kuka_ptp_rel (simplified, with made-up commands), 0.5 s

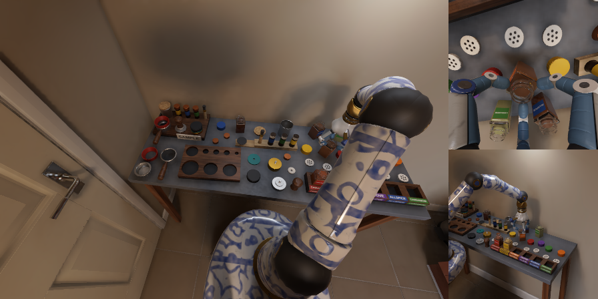R joints 27 42 -1 81 1 57 -74, 542 -248 892, 0 0 -100, 70 71 1, 48, tips 0 -32 133, 27 16 132, -28 16 132. Torso joints 505. Base. Camera 12 159 1519, 58 7 -81, 11 -99 0

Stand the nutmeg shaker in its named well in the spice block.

PTP_REL {A1 0.04, A2 -0.05, A3 0.00, A4 0.03, A5 0.01, A6 0.01, A7 -0.04}
GRIP(26.2)
SET_thumb({thumb_x 0.0, thumb_y 9.8, thumb_z -3.6})
SET_index({index_x -12.2, index_y -7.5, index_z -5.3})
SET_middle({middle_x 13.6, middle_y -7.8, middle_z -6.3})
